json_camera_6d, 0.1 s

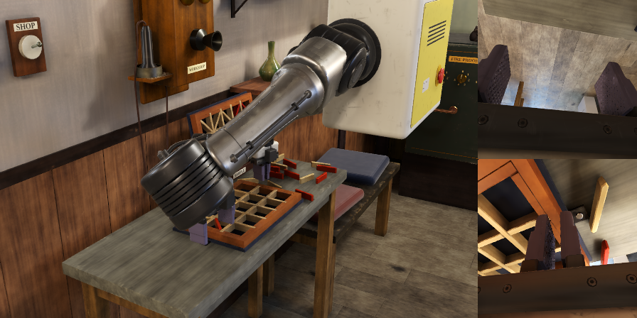R 69 49 1604, 0 94 35, 73 -24 64, 11. L -56 146 1122, 1 93 36, 52 -31 80, 94. Camera 668, -1 -94 -35
{"right": {"position": [0.069, 0.049, 1.604], "rotation": [-0.686, -0.254, 0.682, 0.728, -0.243, 0.642], "gripper": 0.011}, "left": {"position": [-0.056, 0.146, 1.122], "rotation": [-0.854, -0.174, 0.490, 0.520, -0.312, 0.795], "gripper": 0.094}}

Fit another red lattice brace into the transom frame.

{"right": {"position": [0.093, 0.032, 1.650], "rotation": [-0.758, -0.227, 0.611, 0.652, -0.268, 0.709], "gripper": 0.011}, "left": {"position": [-0.056, 0.146, 1.121], "rotation": [-0.854, -0.173, 0.490, 0.520, -0.311, 0.796], "gripper": 0.094}}
